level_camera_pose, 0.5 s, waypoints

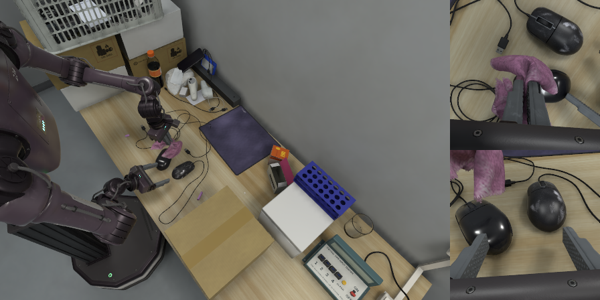R -248 1045 516, 69 48 55, 63 -1 -78, 88. L -210 953 621, 19 98 -4, -40 4 -92, 5. Base. Camera 1080, 3 85 52, 100 -3 0
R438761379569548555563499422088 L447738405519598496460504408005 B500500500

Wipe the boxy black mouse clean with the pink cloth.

L447738405519598496460504409004 B502499497
